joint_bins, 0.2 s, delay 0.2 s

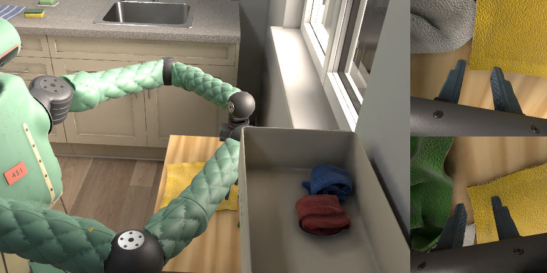R joints 93 7 -92 89 -84 90 155, 717 217 50, -7 -2 -100, -96 -28 7, 34. L joints 66 68 -60 115 88 -102 -30, 662 417 48, -7 -2 -100, -96 -26 7, 34. Torso joints 463. Camera 897 -750 933, -23 79 -56, 96 29 3

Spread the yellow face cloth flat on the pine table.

128 128 128 128 128 128 128 79 128 128 128 128 128 128 128 80 128
